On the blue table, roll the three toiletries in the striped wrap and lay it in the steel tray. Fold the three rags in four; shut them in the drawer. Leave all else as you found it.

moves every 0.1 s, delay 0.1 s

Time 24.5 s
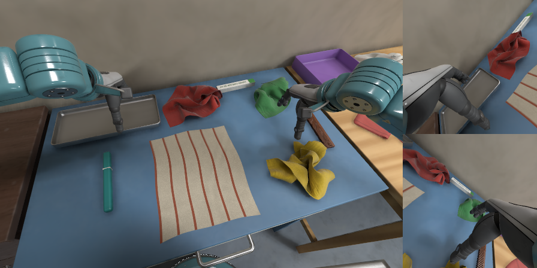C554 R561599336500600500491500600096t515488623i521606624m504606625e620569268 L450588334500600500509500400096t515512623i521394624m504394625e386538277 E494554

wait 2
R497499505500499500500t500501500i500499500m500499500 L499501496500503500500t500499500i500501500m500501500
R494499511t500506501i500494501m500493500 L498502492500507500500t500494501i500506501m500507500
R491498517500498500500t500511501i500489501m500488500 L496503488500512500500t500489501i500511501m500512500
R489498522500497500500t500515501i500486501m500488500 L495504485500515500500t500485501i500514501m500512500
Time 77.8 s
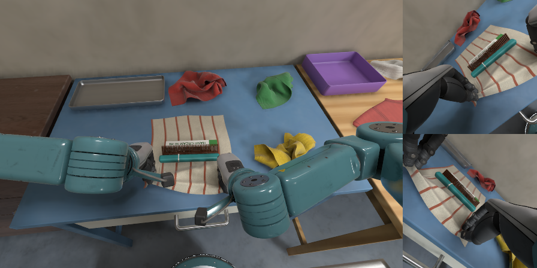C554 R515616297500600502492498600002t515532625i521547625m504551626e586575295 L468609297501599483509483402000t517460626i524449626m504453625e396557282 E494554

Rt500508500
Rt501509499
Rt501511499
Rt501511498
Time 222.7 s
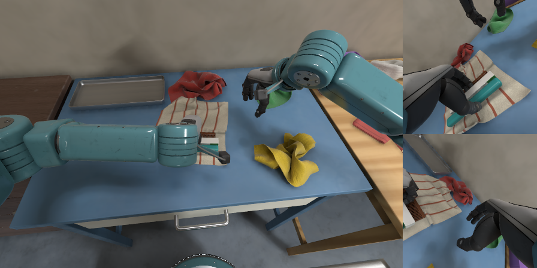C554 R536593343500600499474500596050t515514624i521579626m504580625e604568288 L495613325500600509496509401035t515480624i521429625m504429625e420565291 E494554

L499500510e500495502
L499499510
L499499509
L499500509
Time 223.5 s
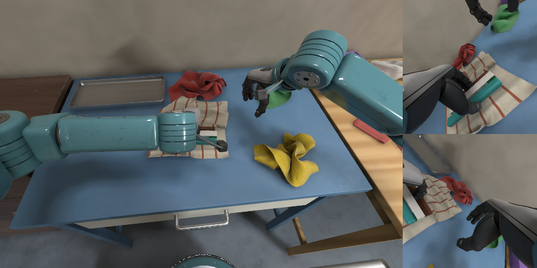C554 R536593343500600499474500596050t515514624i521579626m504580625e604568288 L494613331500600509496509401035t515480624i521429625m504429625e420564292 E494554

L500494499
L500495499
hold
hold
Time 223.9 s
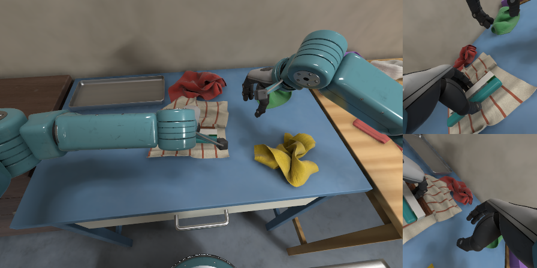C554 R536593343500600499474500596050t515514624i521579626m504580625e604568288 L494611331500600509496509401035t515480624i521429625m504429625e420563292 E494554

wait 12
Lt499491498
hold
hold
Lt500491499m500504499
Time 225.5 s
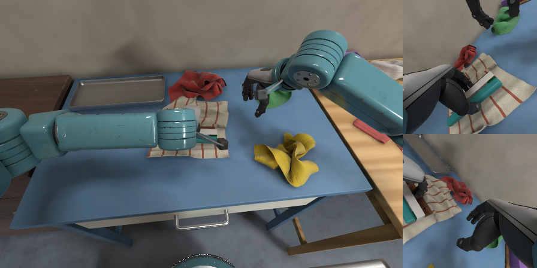C554 R536593343500600499474500596050t515514624i521579626m504580625e604568288 L494611331500600509496509401035t514480624i521430625m504429625e420563292 E494554

Lt501491499
hold
hold
hold
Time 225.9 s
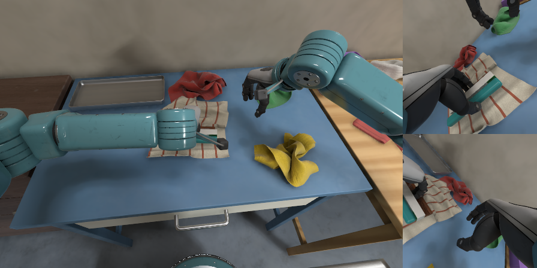C554 R536593343500600499474500596050t515514624i521579626m504580625e604568288 L494611331500600509496509401036t515480624i521430625m504429625e420563292 E494554

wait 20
Lm500503499
hold
hold
hold
hold
hold
hold
hold
hold
hold
Lt501491498
hold
hold
Lt501491499
hold
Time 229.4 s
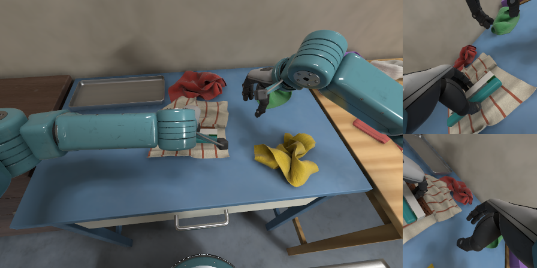C554 R536593343500600499474500596050t515514624i521579626m504580625e604568288 L494611331500600509496509401035t515480624i521429625m504429625e420563292 E494554

hold
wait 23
Lt500491498
hold
hold
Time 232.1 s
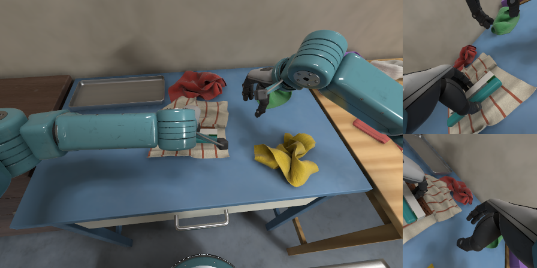C554 R536593343500600499474500596050t515514624i521579626m504580625e604568288 L494611331500600509496509401035t515480624i521429625m504429625e420563292 E494554

Lt500491499
hold
hold
hold
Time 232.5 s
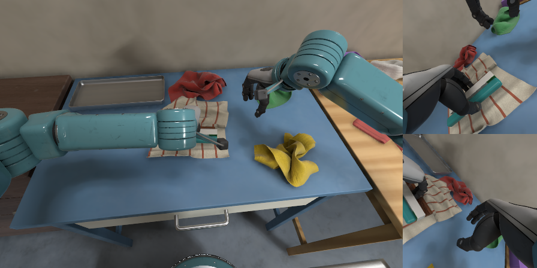C554 R536593343500600499474500596050t515514624i521579626m504580625e604568288 L494611331500600509496509401036t515480624i521430625m504429625e420563292 E494554

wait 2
L499499504500499500500
L499498509
L499498515499499499500
L499499518
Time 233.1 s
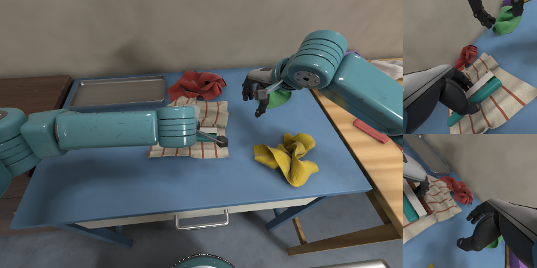C554 R536593343500600499474500596050t515514624i521579626m504580625e604568288 L494610333500600509497509400036t515480624i521429625m504429625e420562292 E494554

L499500516
L499500512
L499500507e501496502
hold
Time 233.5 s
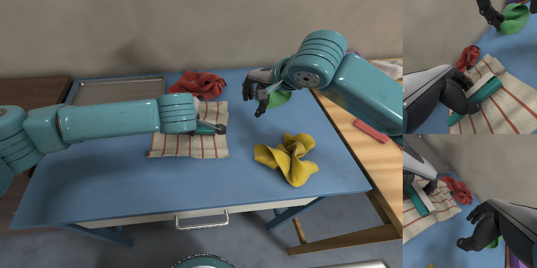C554 R536593343500600499474500596050t515514624i521579626m504580625e604568288 L494610339501600508497508400036t515480624i521429625m504429625e421562293 E494554

hold
hold
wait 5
L500501500
L501502500
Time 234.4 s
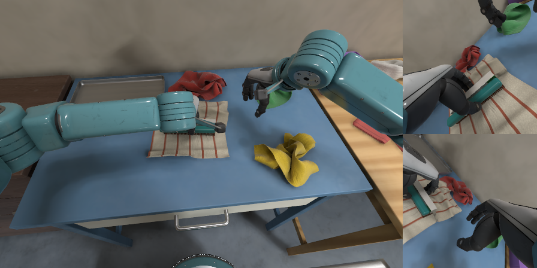C554 R536593343500600499474500596050t515514624i521579626m504580625e604568288 L493610340501600508498508400036t515480624i521429625m504429625e421561293 E494554

L500502500
L500502499
L500502499
L500502500
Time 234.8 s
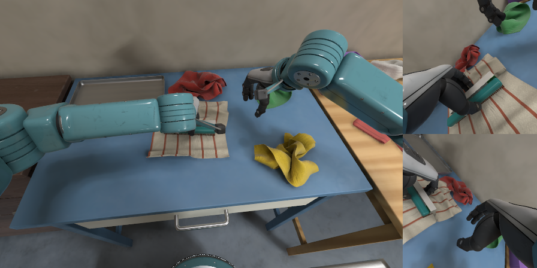C554 R536593343500600499474500596050t515514624i521579626m504580625e604568288 L494611340501600508498508400036t515480624i521429625m504429625e421561293 E494554

L500502500
L500502500500500501500
L500502500
L501502500m500503500
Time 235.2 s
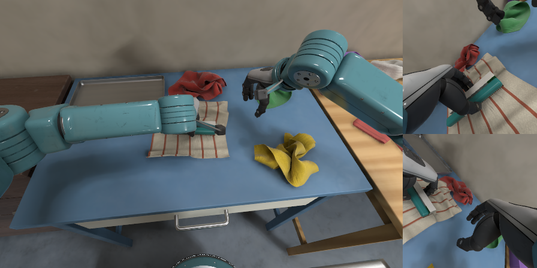C554 R536593343500600499474500596050t515514624i521579626m504580625e604568288 L494612340500600508497508400035t515480624i521430625m504429625e421562293 E494554

hold
L500503500
L500500500
hold
Lt501490498
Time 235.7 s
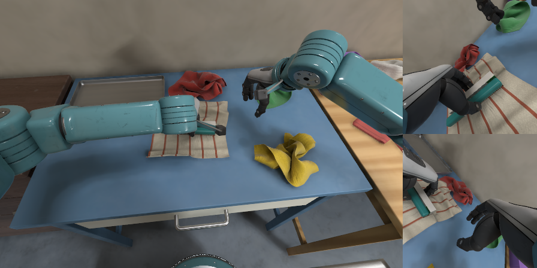C554 R536593343500600499474500596050t515514624i521579626m504580625e604568288 L494612340500600509498508400036t515480624i521429625m504429626e422562293 E494554

hold
hold
Lt501491499m500504499
Li500505499
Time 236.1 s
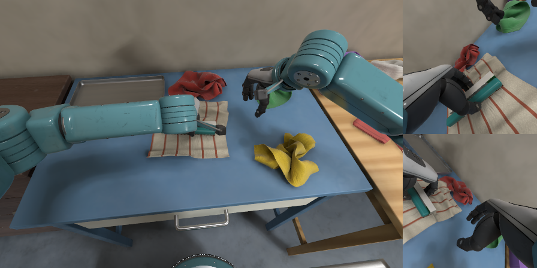C554 R536593343500600499474500596050t515514624i521579626m504580625e604568288 L494612340500600508497508400035t515480624i521429625m504429626e422562293 E494554

hold
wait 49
Lt502491498
hold
hold
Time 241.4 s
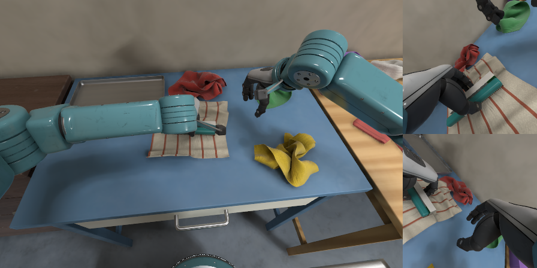C554 R536593343500600499474500596050t515514624i521579626m504580625e604568288 L494612340500600508497508400035t515480624i521429625m504429626e422562293 E494554

Lt501491498
Lt500491499
hold
hold
hold
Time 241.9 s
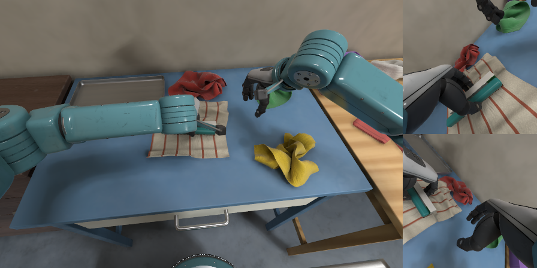C554 R536593343500600499474500596050t515514624i521579626m504580625e604568288 L494612340500600508497508400035t515480624i521429625m504429626e422562293 E494554

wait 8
Lm500504498
hold
hold
hold
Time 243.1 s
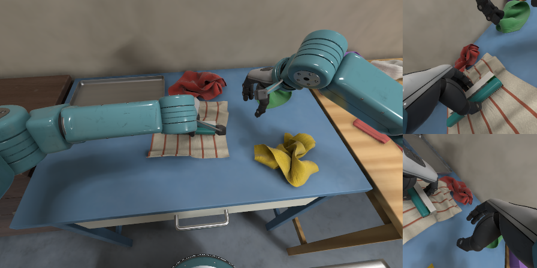C554 R536593343500600499474500596050t515514624i521579626m504580625e604568288 L494612340500600508497508400035t515480624i521430625m504429625e422562293 E494554

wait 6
Lt500495500i500502500m500502500
Lt500499500i500501500m500501500
Lt500501500i500499500m500499500
Lt500501500i500498500m500498500
Lt500502500i500498500m500498500
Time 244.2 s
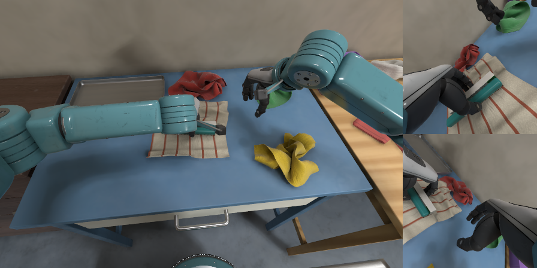C554 R536593343500600499474500596050t515514624i521579626m504580625e604568288 L494612340500600508497508400038t515482625i521428625m503428626e421562293 E494554

Lt500503500i500497500m500497500
Lt500504500i500495500m500494500
Lt500502500
hold
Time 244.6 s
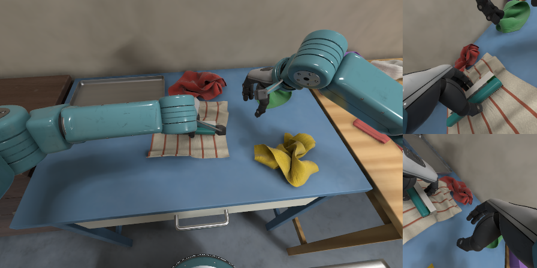C554 R536593343500600499474500596050t515514624i521579626m504580625e604568288 L494612340500600508497508400046t515485625i521424625m503423626e422562293 E494554

hold
hold
Lm501500499
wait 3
R499501498500497500500t500506500i500495500m500495500 L500497500t500494499i500505500m500504500
R498501496500493500500 L500492500m500505500
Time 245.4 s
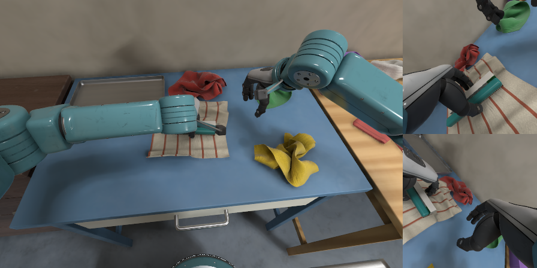C554 R536593343500600499473500596050t515514624i521579626m504580625e604568288 L494612340500600508497508400048t515485625i521422625m504421625e422562293 E494554

R498502494500488500500t500506500i500494500m500495500 L500487500t500495500i500505500
R497503492500485500500t500504500i500496500m500495500 L499485500t500497500i500505500m500504500
R496503491501484500500t500505499i500495499m500499500 L496485498500499500500t500497500m500504500
R495503490501484500500t500501500i500499500m500499500 L493488496t500499500i500499500m500501500
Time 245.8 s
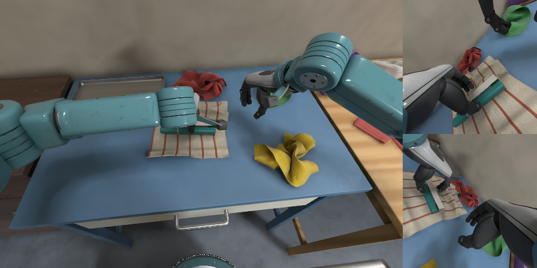C554 R534594340500600500456500590036t515521624i521572626m504573625e607568286 L493607340500600509498509400035t515479624i521430625m504427625e421560293 E494554

R494503490500483500500t500504499i500496499m500498499 L489492493t500494499i500503499m500501500
R493504489499483500500t501511498i500492498m500495499 L485496491498499500500t500499500i500501500m500501500
R492504489500483501500t500501500i500499500m500500501 L482498489t500496500i500503500
R492504489500483501500t500496501i500504501m500501501 L481498488498500500500t501488497i499508498m500505499
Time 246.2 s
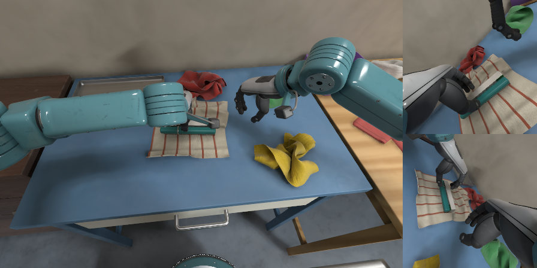C554 R532595335500600500435500576024t516529623i521565624m504570624e609567284 L488604336500600507499507400030t515475624i521431625m504429625e417559292 E494554

R492504489500483500500 L482498488498500500500t500499500i500501500m499500500e481495494
R492504489500483500500 L482498488497499500500t500504501i500497501m500500501
R492503489500482500500 L482498489m500499501
R492504488499483500500 L482498488498499500500
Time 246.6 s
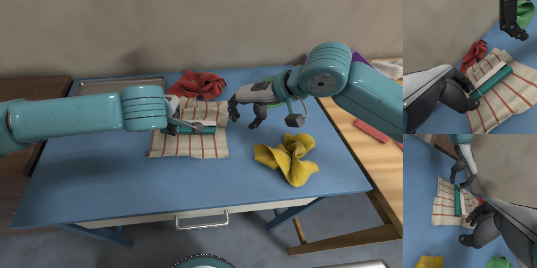C554 R528597331500600500418499557033t515523624i521571625m504571625e609567283 L480603331500600504500504400027t515474624i521432625m504430625e409557290 E494554

R492504488500483500500 L482499488498499500500
R492504489500483500500 L482499488498499500500
R491505489500483500500 L483499488498499500500
R490506489500483500500 L485500488498499500500
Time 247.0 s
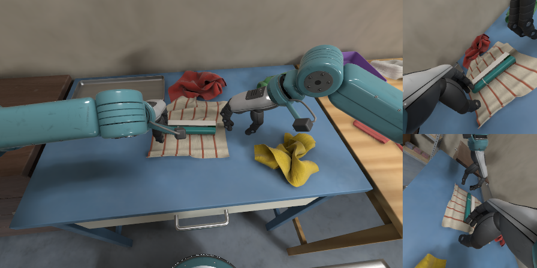C554 R525599326500600500406500535033t515523624i521571625m504571625e608568284 L473602326500600502501502400029t515475624i521431625m504431625e401557286 E494554

R488507489500482500500 L488503488498498500500
R486509489499482500500 L491505487499496500500
R484510489499483500500 L493506487500496500500
R484510489500484500500 L494506487500496501500e497501497
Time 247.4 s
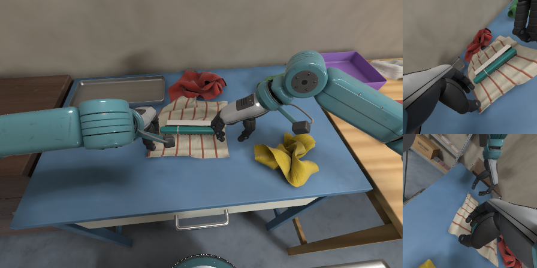C554 R519602321500600500400500509033t515523624i521571625m504571625e604570286 L468603320501600500505500400029t515476624i521431625m504431625e396558282 E494554

R487509491500487500500 L495505489500496501500
R491506494500490500500 L496504492
R495503497
R498501499500498500500
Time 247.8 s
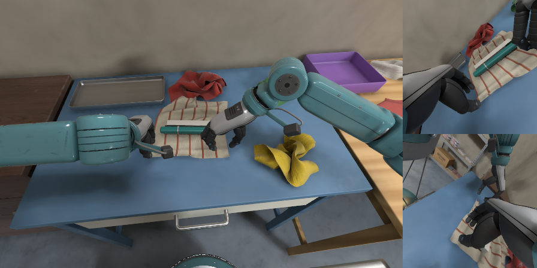C554 R514605318500600500400500492033t515523624i521571625m504571625e599572289 L466605316500600500509500400029t515476624i521431625m504431625e395559281 E494554

L500500500
hold
R500500500 Lt500497500i500503500m500503500
R499504500 L500504499t500496499m500501499
R499508500 L501508498t501488497i500508498m500504499
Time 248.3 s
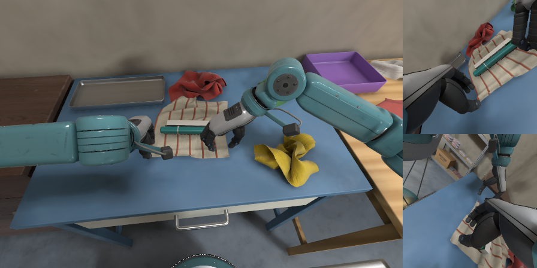C554 R514605318500600500400500491033t515523624i521571625m504571625e599572289 L466606316500600500509500400028t515475624i521432626m504431625e395559280 E494554

R497513500500501501500 L501513498t500498500i500502500m500501500
R496516500 L501516497501500500500t500492498i500506498m500503499
R497515499 L501515497t499504502i500497501m500501501
R498511500 L501511498t500498500i500502500m500501500
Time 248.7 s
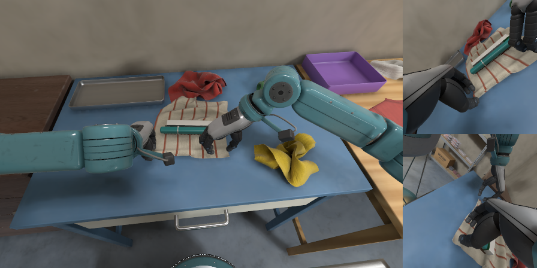C554 R513611318499600500400499492033t515523624i521571625m504571625e598575288 L466611315499600501509501400017t516468623i521437625m504434625e395562279 E494554

R500509500 L500508499t500505501i500496501m500500501
R500507500 L500507499
R500506500 L500506499
R500505500 L500505500
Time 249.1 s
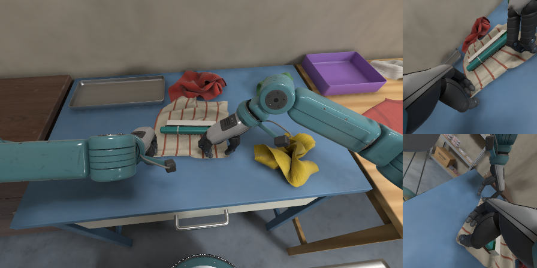C554 R513615318499600500400499492033t515523624i521571625m504571625e598576287 L466614315500600501509501400020t515470624i521435625m504435625e396564278 E494554

R500505500 L500504500
L500503500
R500502500
hold
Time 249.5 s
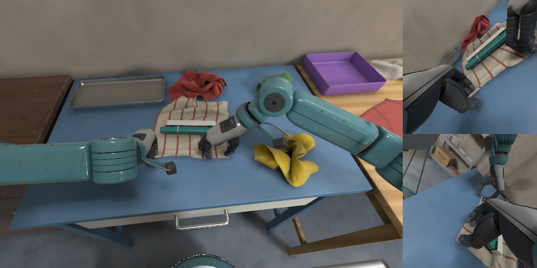C554 R512616318499600500400499492033t515523624i521571625m504571625e598577287 L466616315500600501509502400022t515472624i521434625m504435625e396565278 E494554

Rt499499500
Lt500500501
hold
Rt499499501
Rt500501501i500497500m500497500 Lt500498500i500502500m500503500
Rt500504500i500495500m500495500 Lt500494500i500504500m500505500
Rt500505500i500495500m500495500 Li500505500m500505500
Rt500506500i500495500m500495500 Lt500494500i500505500m500506500
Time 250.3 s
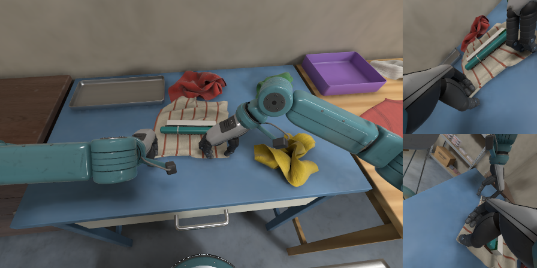C554 R512616318499600500400499492029t515524625i521567625m504568625e597577287 L466616315500600501509501400016t515469625i521437625m504438626e396565278 E494554

Ri500495500m500495500 Lt500493499i500505500m500506500
R500503500t500505500i500495500m500495500 Lt500493499i500505500m500506500
Rt500506500i500495500m500495500 Lt500494500i500505500m500506500
Ri500495500m500495500 Lt500495500i500505500m500506500
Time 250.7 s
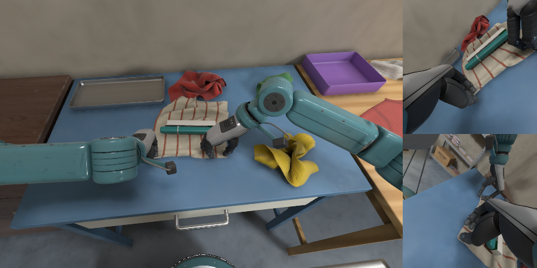C554 R512616318499600500400499492018t515528625i521561626m504562625e597577287 L466616315500600501509501400003t515462624i521443625m504446626e396565278 E494554

R500502500t500506500i500494500m500495500 L500502500t500495500i500505500m500506500
Rt500506500i500494500m500495500 Lt500493500i500506500m500505500
R500503500t500507500i500494500m500494500 Lt500493499i500506499
Rt500507499i500494499m500494499 Li500504499m500502499
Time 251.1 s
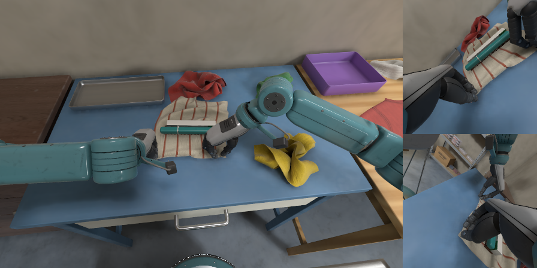C554 R512616318499600500400499492006t515534625i521555626m504556626e597577287 L466616315500600502509502400000t515460626i521447626m504451626e396565278 E494554

Rt500507499i500493498m500494499 Lt501489497i499508497m500504498
R500502500t500507500m500495500 Lt501485495i499510496m500505497
R500502500i500496499m500496500 Lt501484495
R500503500t501507499 L499502500
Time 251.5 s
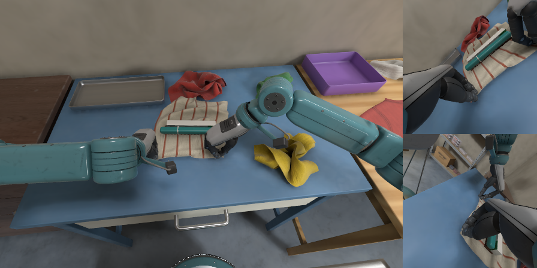C554 R512616318499600500400499492000t514540625i521550625m504549625e597577287 L466616315500600501509501400000t515460626i522449626m504452626e396565278 E494554

Rt501505498i500499499
R500503500t501509497i499496499m501497499
Rt502513495i499493497m501496498
hold
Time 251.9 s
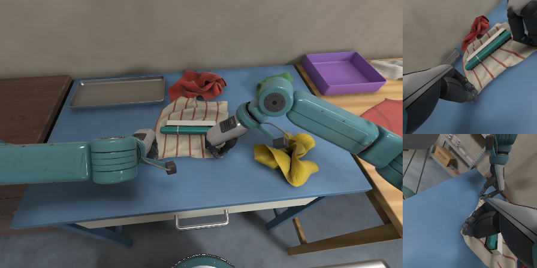C554 R512616318499600500400499492000t514542625i521551626m504547625e598577287 L466616315500600501509501400000t515459626i522448626m503452626e396565278 E494554

L500503500
hold
L499502500
R500503500t502510497
hold
hold
hold
L500503500
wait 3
R500502500 L499502500
hold
R500503500
hold
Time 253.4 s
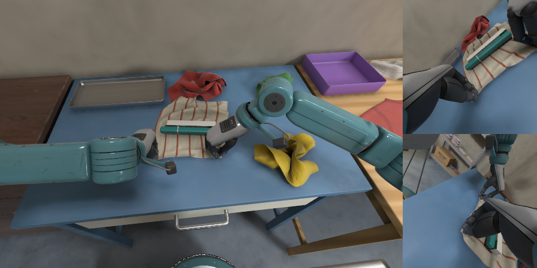C554 R512616318499600500400499492000t514543625i522550625m505547625e597577287 L466616315500600502509502400000t515459626i522448626m503452626e396565278 E494554

hold
L500503500
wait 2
R500501499 L499501499
R500499498 L499500498
R500497497 L500498496499500500500
R500496495500499499500 L500496493
R501496492 L500496491499500499500
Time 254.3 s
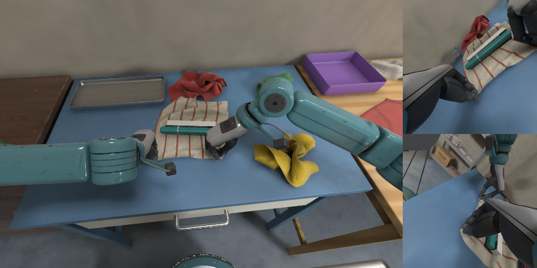C554 R512616317499600500400499492000t515543625i522551625m505547625e598577287 L466616314500600501509501400000t515459626i522448626m503452626e396565278 E494554

R501498490 L500498489498499499500
R501500489 L501500487
R500500488 L501500486499500500500
R500500488 L501500485
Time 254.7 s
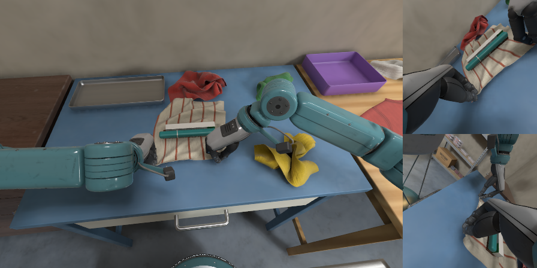C554 R513615313500600500400500491000t515543625i522551625m505547625e599577286 L466615309501600499510499400000t515459626i522448626m503452626e395566277 E494554

R501500488 L500501485498500501500
R501500488t500502499i499498499m500503500 L501501486
R501500488 L501500486498500500500
R500500488t500501499i499499499m499503500 L501500486e500500500
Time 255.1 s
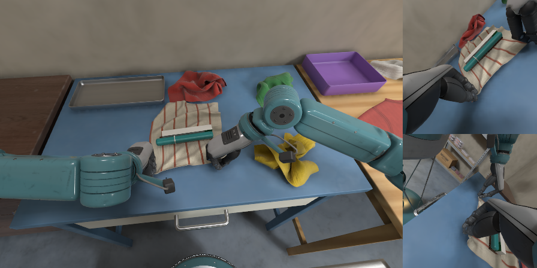C554 R513615308500600500400500491000t515543625i522551626m505547625e601577284 L467615303500600497510497401000t515459626i522448626m503452626e395567277 E494554

R500500488t500503499i500497499m499501500 L500500487499500500500
R501500491 L501500489499500500500
R501501493 L501500492
L500500495
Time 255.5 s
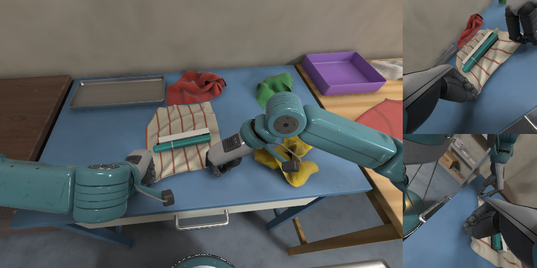C554 R513615303500600500400500491000t515543624i522552626m504549625e603577282 L467615297501600495510495401000t515459626i522448626m503452626e396568276 E494554

Ri499497499
R500500500 L500501500
Rt500502499m501500500
hold
hold
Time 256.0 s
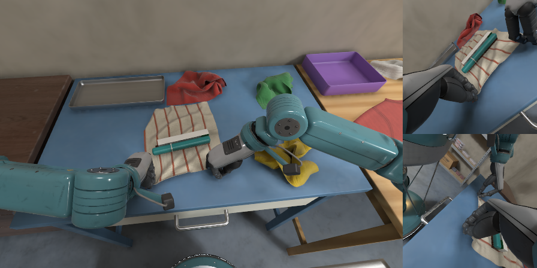C554 R513615302500600500400500491000t514543624i522552626m504549625e603578282 L467615296500600495510495401000t515459626i522448626m503452626e396568276 E494554

Rt500503499
R500499501t500501499i500499500m500502500
R500497502499499500500t500491500i501509501m499510501
R499495502500497500500t500480500i501518501m500516501
R499495502500497500500t500479500i500520501m500516500
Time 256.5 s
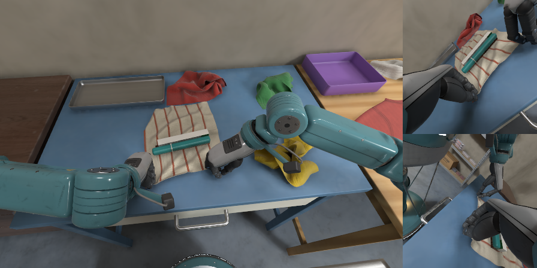C554 R513614303500600499401500490002t514539624i522556626m504555625e603577282 L467615296500600495509495401000t515459626i522448626m503452626e396568276 E494554

R500495503500497500500i499513499m500514500
R500495503500497500500
R500496503500497500500
R499496503500497500500
